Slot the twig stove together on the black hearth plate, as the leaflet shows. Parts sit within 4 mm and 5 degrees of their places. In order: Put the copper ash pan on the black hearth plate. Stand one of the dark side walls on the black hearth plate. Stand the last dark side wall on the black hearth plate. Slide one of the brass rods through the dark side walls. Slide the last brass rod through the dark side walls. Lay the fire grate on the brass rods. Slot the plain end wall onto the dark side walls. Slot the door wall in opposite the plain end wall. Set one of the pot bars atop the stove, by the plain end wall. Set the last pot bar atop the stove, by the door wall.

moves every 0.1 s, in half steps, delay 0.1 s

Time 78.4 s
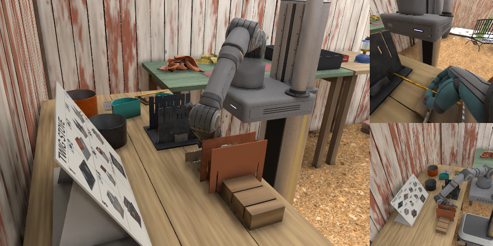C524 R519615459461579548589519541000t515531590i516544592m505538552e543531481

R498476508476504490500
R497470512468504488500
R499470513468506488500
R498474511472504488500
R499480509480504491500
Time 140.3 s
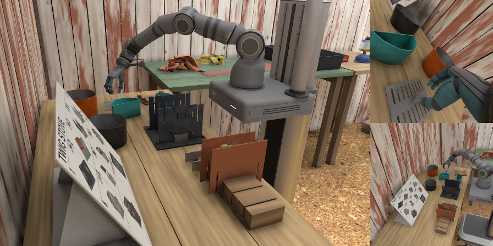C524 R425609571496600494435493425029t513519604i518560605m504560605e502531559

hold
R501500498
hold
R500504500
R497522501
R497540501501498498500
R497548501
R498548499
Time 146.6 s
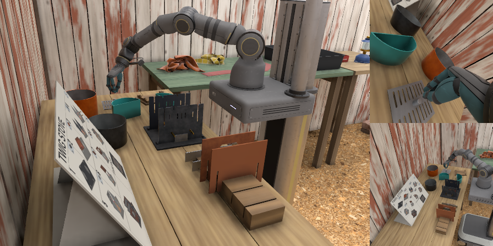C524 R425607571496600495435494424001t513531604i518544605m503545605e502531558

Ri500513500m500512500
hold
hold
hold
hold
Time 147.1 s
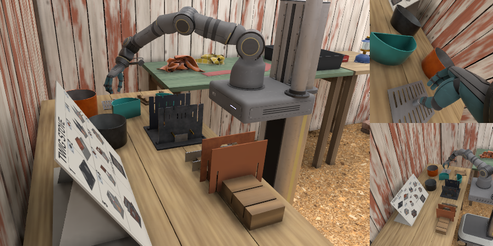C524 R425607571496600495435494424029t513519604i518560605m503560605e502531558

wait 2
R493514508
R486528513
R487538514499502502500
R490540508
R496540502
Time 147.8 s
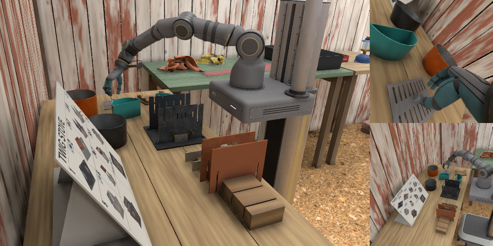C524 R423612573496600494435493424029t513519604i518560605m503560605e501537561

R499540502
R500536500
R500530500
hold
hold
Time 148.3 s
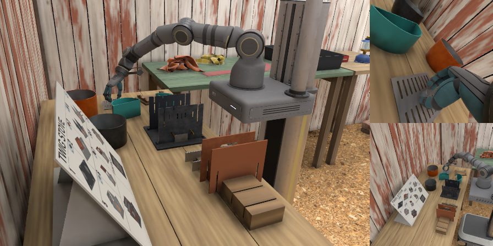C524 R423619573496600494435493424029t513519604i518560605m503560605e501542562

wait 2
Rt500503500i500498500m500497500
Rt500505500i500495500m500495500
Rt500505500m500495500
Rt500505500i500495500m500495500
Rt500504500i500495500m500495500
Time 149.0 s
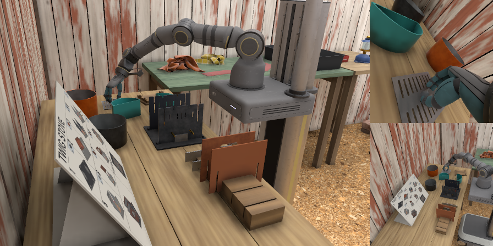C524 R423620573495600494435493424021t513522604i518556605m503556605e501542562

R500500500t500504500i500495500m500495500
Rt500499500i500495500m500495500
Ri500495500m500495500
Ri500495500m500495500
Ri500494500m500495500
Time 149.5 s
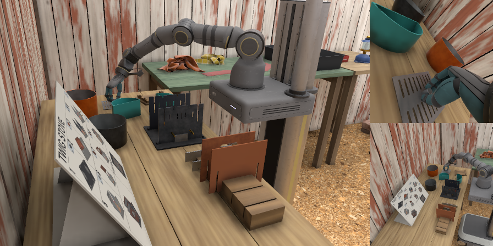C524 R423620573495600494435493424012t513524605i518549606m503548605e501542562

Ri500500499m500495500
Rt500505499i500497498m500500499
Rt501509498i500496498m500500499
Rt501510497i500495498
Rt501509498m500498499
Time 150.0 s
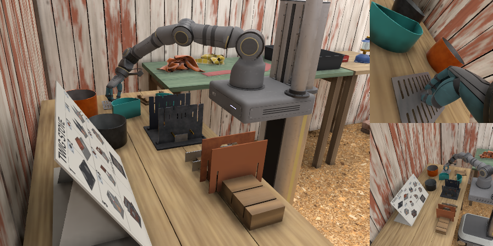C524 R423620573496600494435493424007t513526604i518546605m503545605e501542562

Ri499494498
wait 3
R500492500
R500486500
R500474500
R501464498t500509498i500493498m501497499
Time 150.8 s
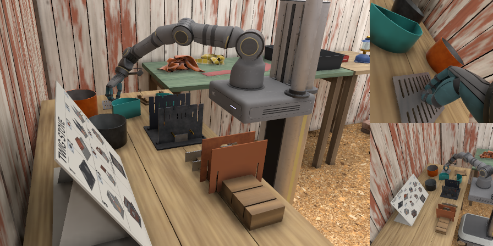C524 R423619573495600494435493424007t513526604i517546605m503545605e501541562

R501452498t500510497i500492497m501497498
R500444500t501511497m500496498
R500446500
R500456500t501512496
R501472498
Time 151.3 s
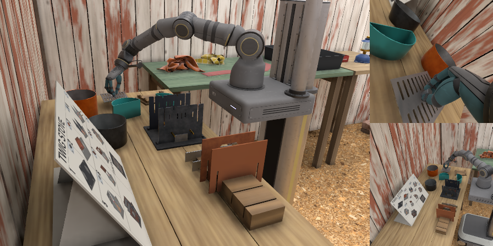C524 R423609573495600494435493424006t512526604i518545605m503544605e502535561

hold
R500492500
hold
hold
hold
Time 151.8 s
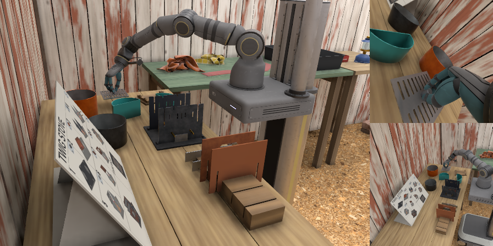C524 R423607573496600494435493424006t512527604i519546605m503544605e502533560

R516482500500494500500
R538466502500488500500
R571454502500480500500
R598452502500470500500e530416485
R619456498500464500500e533414482
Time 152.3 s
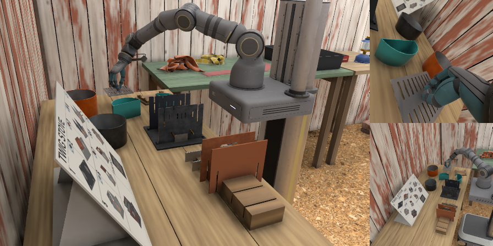C524 R432601574496600494442493419006t512527604i519546605m503544605e505523559

R629458494500460500500
R631460486498456499500t502511497i498492497m501498499
R629462478499454497500
R625462469499452497500
R618464460499452497500
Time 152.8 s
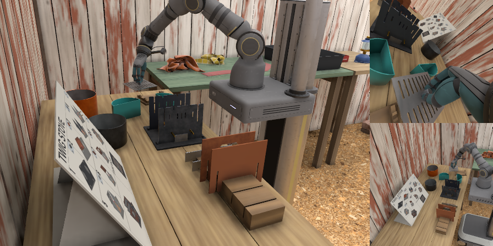C524 R457594571497600493469493405006t513526604i517547605m504544605e513507556

R611464453499452497500
R603464447498452499500
R595466440498452499500
R589466431498452499500
R578466423499450497500
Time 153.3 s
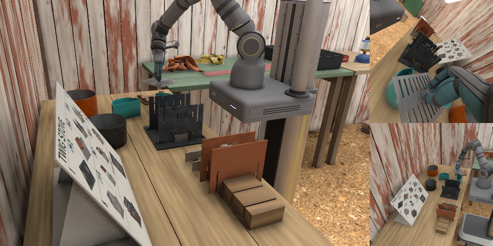C524 R478587560499600492501492400006t513526604i517547605m504544605e524496550

R571468414499450497500
R562468406499452497500
R554470400499452497500
R545470392500452500500
R537472385500452500500
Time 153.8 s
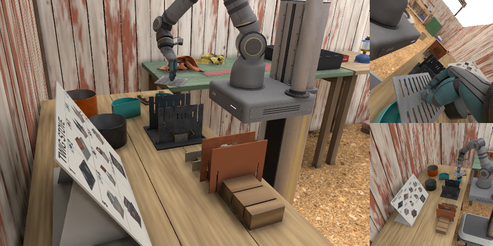C524 R491581541503600493534492406006t513526604i517547606m504544605e535489544

R529474375498454499500
R522476371499454497500
R512480368498456499500
R505486369498458499500
R501498375498462499500
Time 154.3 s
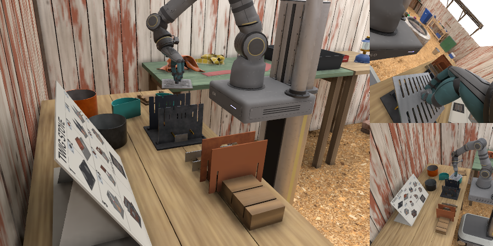C524 R495577515505600494562492422006t513526604i517547606m504544605e538488537

R496510391498468499500e469520454
R496524424498478499500e469520461
R497532457
R498526483499494502500
hold
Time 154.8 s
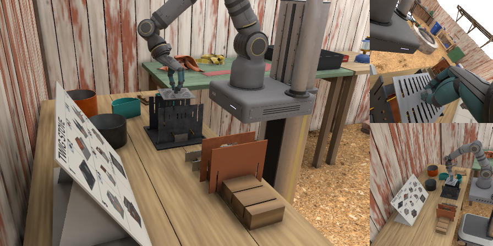C524 R495581500507600495573491433006t513526604i517547606m504544605e532491530

R500504500
Rt500511496m500498499
hold
hold
hold
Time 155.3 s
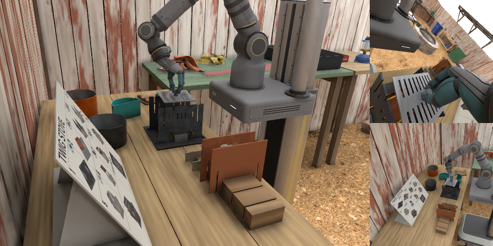C524 R495582500506600495574492433006t513527604i517547606m503545605e532491530

hold
R499498502
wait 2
R496498502499496497500
R495498501499490495500
R493498500497490494500
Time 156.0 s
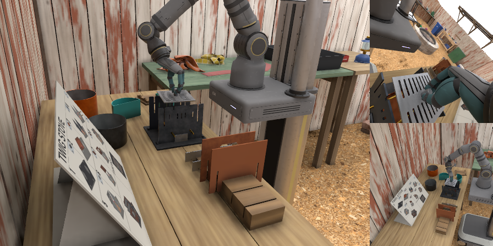C524 R495582500508600494575491434006t513527604i517547606m503545605e531492530

R495498501498490496500
hold
hold
hold
hold
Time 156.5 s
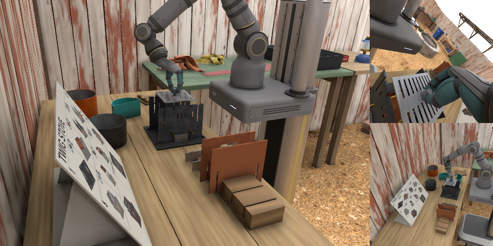C524 R494582500510599494578489438006t513527604i517547606m503545605e529493530

R500502500
R500508500499500497500
R500512500
R499512502
R499512502
R499512502
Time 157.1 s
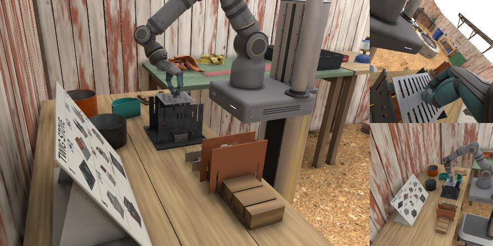C524 R494584500511599494577488438006t513527604i517547606m503545605e528494529

R499514502
R500514500
R500512500
hold
hold
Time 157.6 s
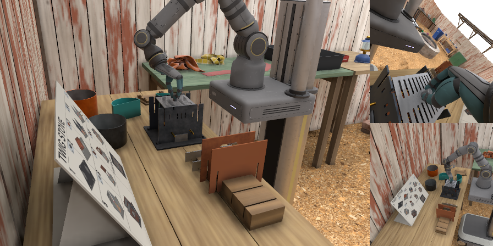C524 R494587500511599493577487438006t513527604i517547606m503545605e526495529

hold
hold
R499510502
R499526502
R499550502
R501568503
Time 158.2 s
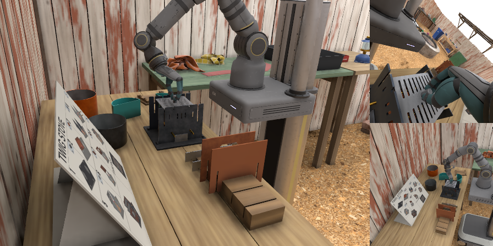C524 R494590500511599494577488438006t513527604i517547606m503545605e524497528

R500578500
R500578500t500511497i500491496m500499500
R500566500
R501548503
R501530503
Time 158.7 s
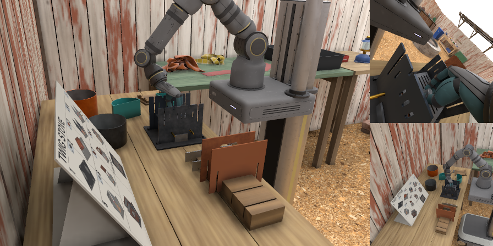C524 R494605500511599493577487438006t512527604i518546605m503545605e517504526

R499518502
hold
R500502500
hold
hold
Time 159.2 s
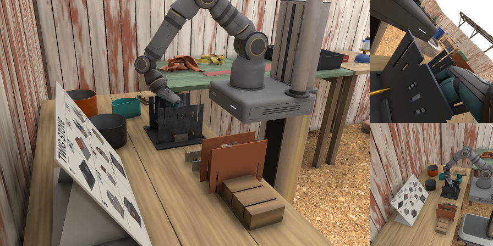C524 R494609500511599493577488438006t512527604i518546605m503545605e516505526

hold
R498498503491504495500
R497496505482510492500
R497496505482510492500
Rt502511497i499492497m500497499
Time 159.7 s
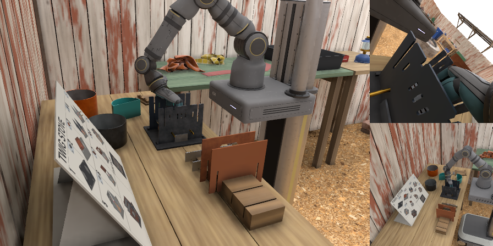C524 R494608500513598488575482437006t512527604i518546605m503545605e514506528

hold
R500500500
hold
hold
hold
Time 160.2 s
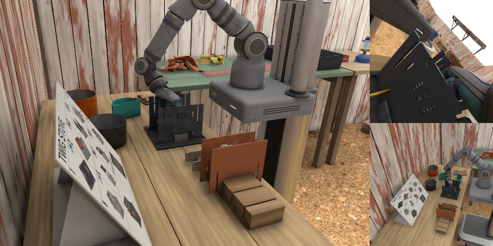C524 R494608500514598484574479436006t512527604i517547605m503546606e514507529

R499500502t502508498i500493498
Rt501503499i500498499m500499499
Rt500499500i500501500m500501500
Rt500499500m500502500
Rt500498500i500502500m500502500
Rt500497500i500502500m500503500
Rt500494500i500507500m500507500
Rt501494500i500508499m500510499
Rt501497500m500507499
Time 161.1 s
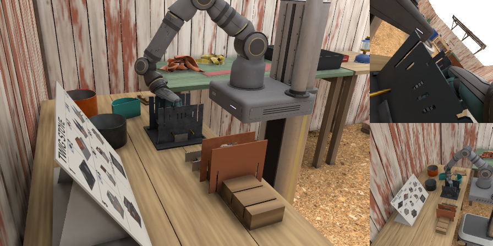C524 R494609500514598484574479436020t512521604i518554605m503553606e513507529

Rt501501500i500503500
Rm501501500
R500494500
R500488500
R500472500
R499452502
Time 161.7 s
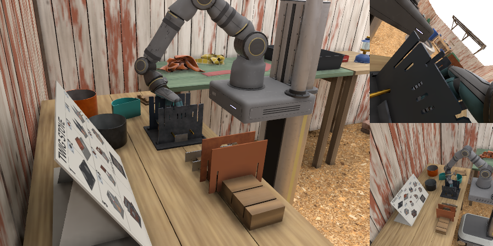C524 R494608500514598484574479436023t513522604i518557605m504557605e514506529

R499420502
R499394502e554448506
R500386500
R500396500
R500424500
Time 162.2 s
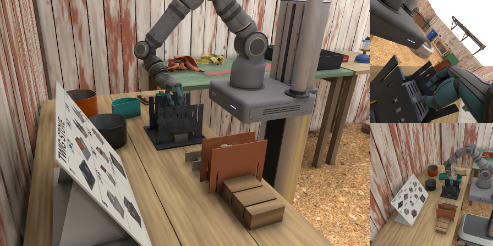C524 R494590500514598484574479436022t513522604i518557605m504557605e524496531

R499450502
R500474500
hold
hold
hold
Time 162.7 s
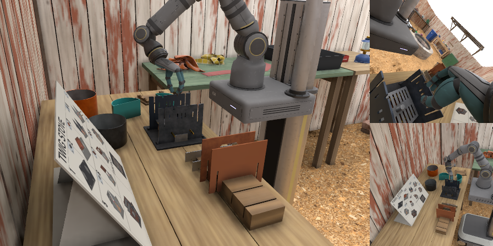C524 R494582500514598484574479436022t513522604i518557605m504557605e527494532

hold
R484466484501510498500t500501500i500498500
R466434466503520499500t501505499i500496499m500499500
R451408448503528499500t500501500i500499500m499500500
R446408441503532499500t500505499i500497499m500498500
R452430447503528499500t500499500i499500500m500500501
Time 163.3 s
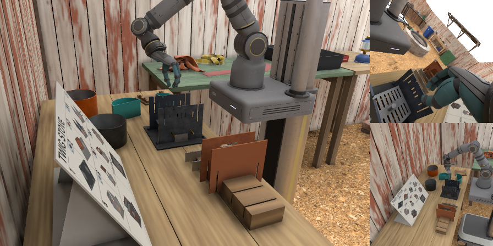C524 R490574496513598484568480430018t513524604i518554605m504557605e529493532

R462458457500524500500t500498500i500501500m500499500
R476480474500514500500t500497501
hold
hold
R498500499
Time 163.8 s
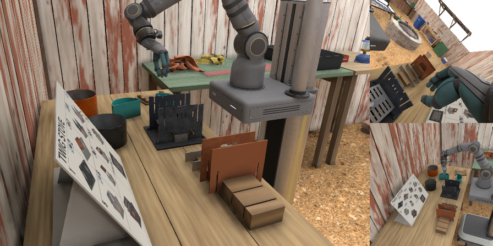C524 R483564488511598484557480420020t513523604i518555605m503556605e530493531

hold
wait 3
B497505500
B493514500
B488524500
B483533500
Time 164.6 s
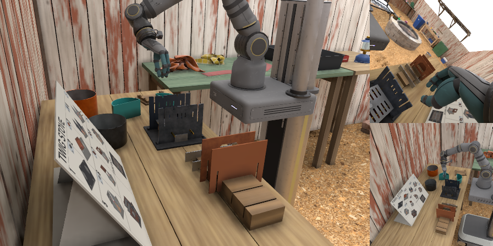C524 R485564485511598483557480420020t513523604i518555605m503556605e534493527

B479541500
B476548500
B473554501
B470558501
B469561500
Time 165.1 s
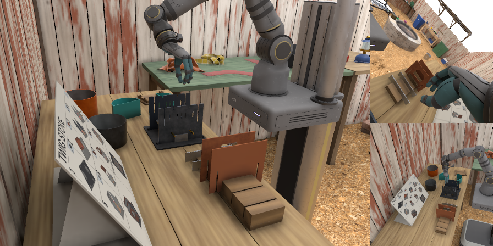C524 R506565466511598484557480420020t513523604i518555605m503556605e556493508

B469561500
B469561500
B470558501
B472554501
B475548500
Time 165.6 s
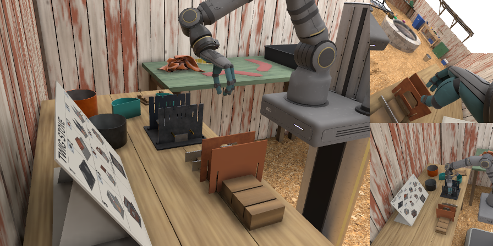C524 R533564442511598484557480420020t513523604i518555605m503556605e582493484

B479542500
B483533500
B488524500
B493514500
hold
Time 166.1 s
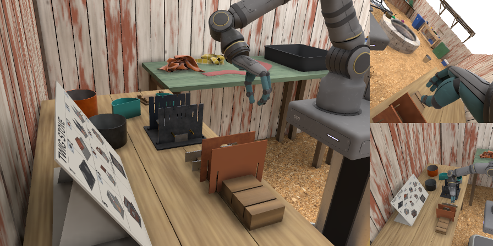C524 R549564429511598484557480420020t513523604i518555605m503556605e596493472

hold
R478522482500512500500 B500500500
R460544458502524501500
R446568441503532502500
R442580441504534500500
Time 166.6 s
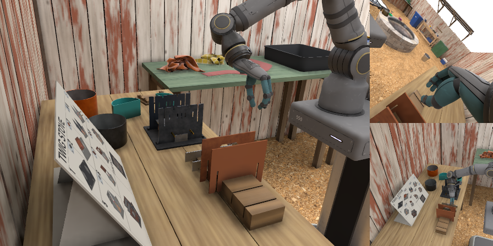C524 R545568425510598484551481416020t513523604i518555605m503556605e592495470

R453578454502530501500
R468566467500522500500
R482544483
hold
R497508498
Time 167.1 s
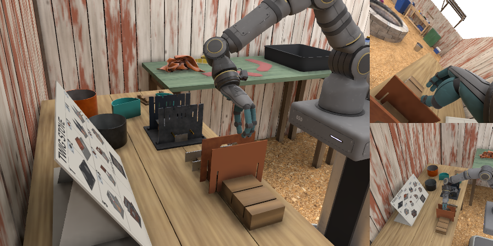C524 R538582417507598483537482409020t513523604i518555605m503556605e586501467

hold
hold
hold
R499518502
R498538503
R498550503
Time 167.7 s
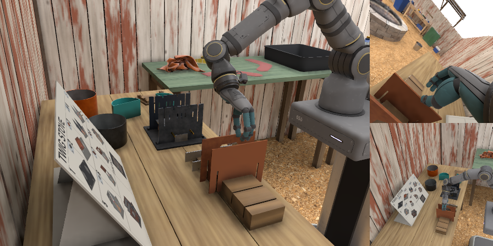C524 R538584417507598483537482409020t513523604i518555605m503556605e585502467

R498548503
R501540503
R501528503
R499518502
hold
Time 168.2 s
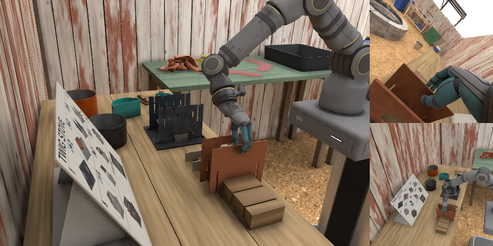C524 R537592417507598483537482409020t513523604i518555605m503556605e582505466

hold
hold
hold
Rt500505500i500496500m500495500
hold
Rt500505500i500496500
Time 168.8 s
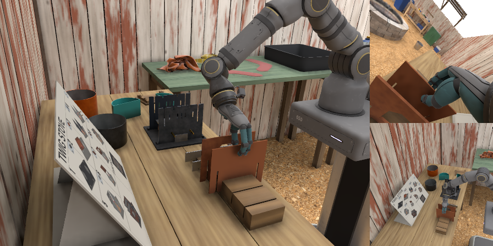C524 R537593417507598483537482409014t513526604i518553605m503552605e582506466

Rt500505500i500496500m500495500
Rt500504500i500496500m500495500
Rt500504500i500496500m500495500
Rt500505500i500495500m500495500
Ri500495500m500495500
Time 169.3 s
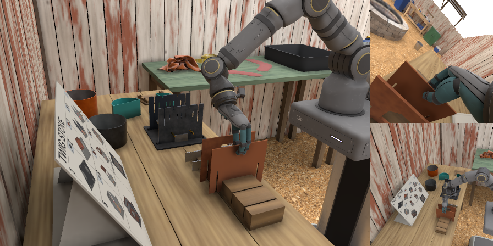C524 R537593417507598483537482409002t513531605i518547605m503546605e582506466

Rt500502500i500495500m500498500
Rt500507498i500497499m500498499
Rt502520491i499490494m501494496
Rt504531483i498483490m501490494
Rt505532481i498480489m501488493
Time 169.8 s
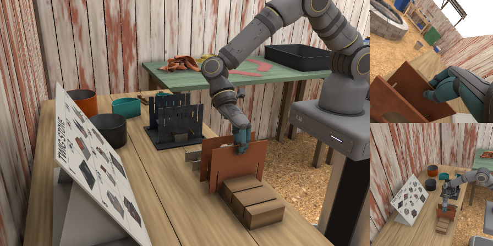C524 R537593417507598483537482409000t513534604i518544605m503545605e582506466

Ri498480489
R500494500m501487493
R500488500t504529483
R500474500
R502458501
R501436503
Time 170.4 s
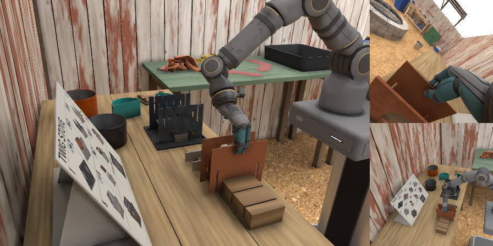C524 R537592417507598483537482409000t512535604i517544605m501545605e582505466

R501412503
R499392502
R499376502
R499378502
R499388502
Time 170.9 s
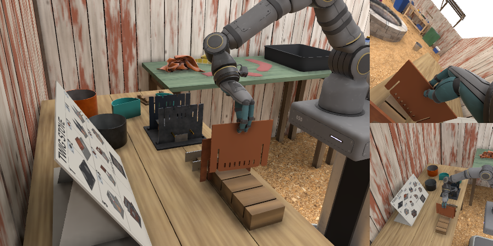C524 R537573417507598483537482409000t513535604i517545605m501543605e590497469

R501412503
R501438503
R501462503
hold
hold
